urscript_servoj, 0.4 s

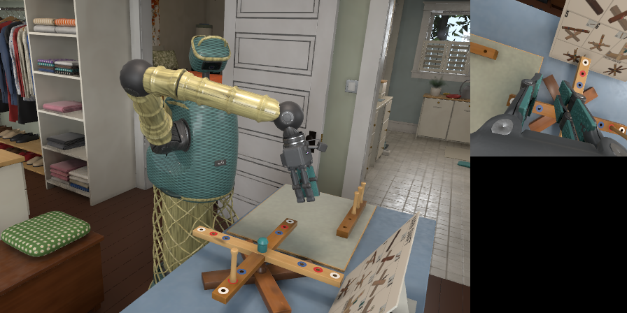R joints 132 29 51 89 -58 -59 18, 848 -103 243, 31 16 -94, 47 -88 0, 34. Torso joints 533. Base. Camera 1556 -833 669, -79 53 -31, 54 84 5
servoj([2.3106, 0.4988, 0.8887, 1.5538, -1.0180, -1.0309, 0.3077])
rq_move(177)
set_torso([0.533])
set_base([0.000, 0.000, 0.0000])

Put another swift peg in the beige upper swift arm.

servoj([2.3133, 0.3762, 0.9149, 1.5842, -1.0120, -0.9854, 0.4475])
set_base([0.000, 0.000, 0.0001])
